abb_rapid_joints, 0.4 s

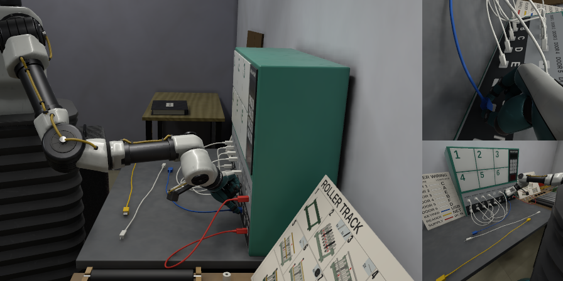R joints 10 41 80 77 -51 -101, 523 -448 874, 60 -22 -77, 37 93 2, 3, tips 16 35 124, 19 62 126, 7 45 63, -10 43 56, -22 42 51. Torso joints 432. Base. Camera 19 -1397 1386, 39 88 -28, 92 -40 2
MoveAbsJ [10.2,40.8,79.5,76.6,-51.2,-101.4], vmax, fine, tool0;
g_MoveTo 3.1;
Set_thumb [15.8,35.1,123.9];
Set_index [19.4,61.7,126.1];
Set_middle [6.8,44.7,63.1];
Set_ring [-9.9,43.1,56.2];
Set_little [-22.0,41.5,51.3];
Set_torso [431.8];
Set_base [0.0,0.0,0.0];

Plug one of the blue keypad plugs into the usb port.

MoveAbsJ [9.8,40.9,80.1,76.5,-51.2,-101.0], vmax, fine, tool0;
g_MoveTo 0.0;
Set_thumb [14.1,42.0,122.1];
Set_index [16.3,52.4,123.6];
Set_middle [6.8,44.9,63.5];
Set_ring [-10.0,43.3,55.8];
Set_little [-22.0,41.5,50.3];
Set_base [-0.3,0.2,0.0];
